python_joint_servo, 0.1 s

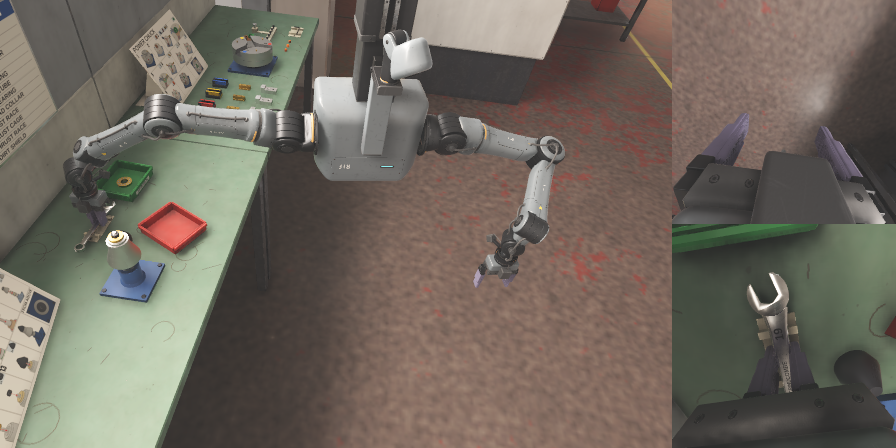R joints 152 70 99 60 28 45 127, 65 -863 926, 0 0 -100, 21 98 0, 19. L joints -10 82 -11 119 -75 -18 117, 297 445 844, 0 0 -100, 0 -100 0, 94. Torso joints 424. Base. Camera 1147 -259 2043, -68 12 -72, 9 99 8
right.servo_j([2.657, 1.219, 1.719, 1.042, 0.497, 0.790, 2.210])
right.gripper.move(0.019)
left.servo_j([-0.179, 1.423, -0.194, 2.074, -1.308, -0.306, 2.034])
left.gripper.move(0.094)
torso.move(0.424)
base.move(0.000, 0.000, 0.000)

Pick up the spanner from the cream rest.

right.servo_j([2.720, 1.133, 1.644, 1.091, 0.538, 0.825, 2.233])
right.gripper.move(0.000)
base.move(0.000, 0.000, 0.001)
